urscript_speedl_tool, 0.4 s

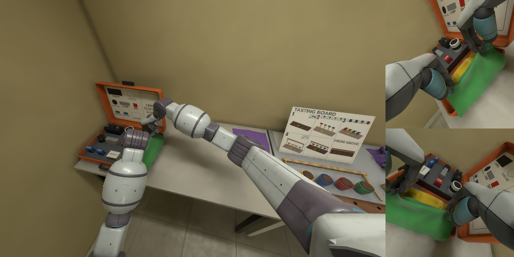R -263 614 568, 1 100 1, -95 1 31, 0, tips 25 56 149, 30 77 154, 6 67 154. L -305 616 410, 1 100 -1, 81 -1 -58, 0, tips 21 -45 152, 29 -64 154, 6 -62 154. Base. Head -5 45. Camera 1524, 0 71 71, 100 0 0

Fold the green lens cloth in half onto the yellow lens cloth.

speedl(in_tool([0.003, -0.001, 0.000, 0.00, 0.00, 0.00]), a=5) # right
rq_move(255) # right
set_thumb([0.000, 0.000, 0.000]) # right
set_index([0.000, 0.000, 0.000]) # right
set_middle([0.000, 0.000, 0.000]) # right
speedl(in_tool([0.000, 0.002, -0.001, 0.00, 0.00, 0.00]), a=5) # left
rq_move(255) # left
set_thumb([0.000, 0.000, 0.000]) # left
set_index([0.000, 0.000, 0.000]) # left
set_middle([0.000, 0.000, 0.000]) # left
set_base([0.000, 0.000, 0.000])
set_head([0.00, 0.00])
